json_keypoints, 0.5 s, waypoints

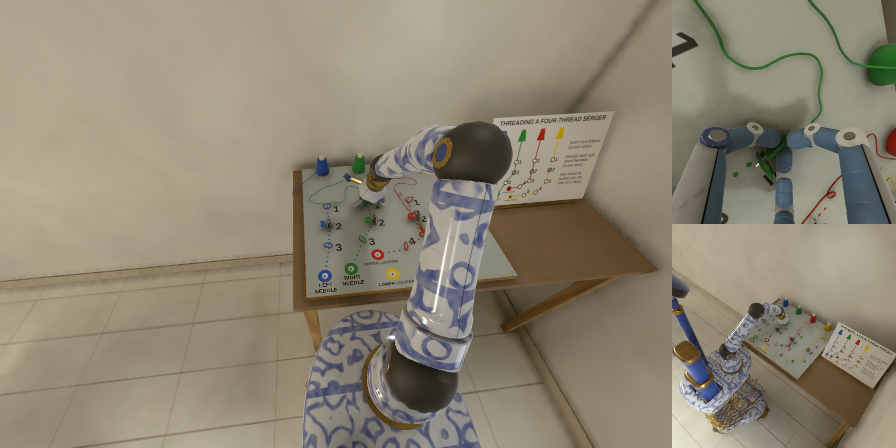R 627 -41 785, 42 1 -91, 48 -85 21, 10, tips 0 -14 133, 11 6 131, -11 7 133. Base. Head -6 51. Camera 15 143 1430, 62 -7 -78, -11 -99 0
{"arm": {"points": [576.8, -42.5, 894.0, 620.0, -28.2, 781.9, 634.4, -53.9, 788.3], "thumb": [0.0, -13.6, 132.6], "index": [10.6, 6.2, 131.5], "middle": [-11.4, 6.9, 132.6]}, "base": [0.0, 0.0, 0.000], "head": [-0.113, 0.897]}

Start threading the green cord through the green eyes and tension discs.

{"arm": {"points": [573.7, -43.6, 892.3, 621.0, -29.7, 782.0, 634.3, -53.8, 788.3], "thumb": [0.0, -12.6, 132.6], "index": [10.1, 5.8, 131.1], "middle": [-10.4, 6.9, 132.6]}, "base": [0.1, 0.0, 0.000], "head": [-0.111, 0.897]}
